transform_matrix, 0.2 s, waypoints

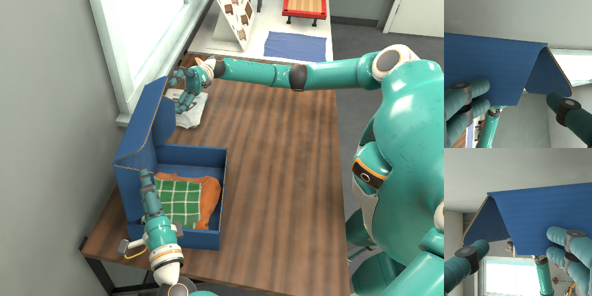R 653 -152 276, 40 90 16, 7 14 -99, 60, tips 0 -39 145, 12 38 147, -12 38 146. L 651 156 277, 42 -89 16, -7 15 99, 59, tips 0 39 145, 12 -38 147, -12 -38 147. Base. Camera 465 564 825, 5 -69 -72, -100 -8 1
right matrix: 0.913 0.065 0.404 0.653 -0.409 0.141 0.902 -0.152 0.002 -0.988 0.156 0.276; gripper: 0.060; thumb: 0.000 -0.039 0.145; index: 0.012 0.038 0.147; middle: -0.012 0.038 0.146
left matrix: 0.903 -0.066 0.424 0.651 0.430 0.147 -0.891 0.156 -0.003 0.987 0.161 0.277; gripper: 0.059; thumb: 0.000 0.039 0.145; index: 0.012 -0.038 0.147; middle: -0.012 -0.038 0.147
base: 0.000 0.000 0.000

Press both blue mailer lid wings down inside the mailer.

right matrix: 0.913 0.065 0.404 0.654 -0.409 0.142 0.901 -0.155 0.001 -0.988 0.156 0.276; middle: -0.012 0.039 0.147
left matrix: 0.897 -0.067 0.436 0.652 0.441 0.129 -0.888 0.158 0.003 0.989 0.145 0.278; gripper: 0.060; thumb: 0.000 0.038 0.145; middle: -0.012 -0.039 0.147
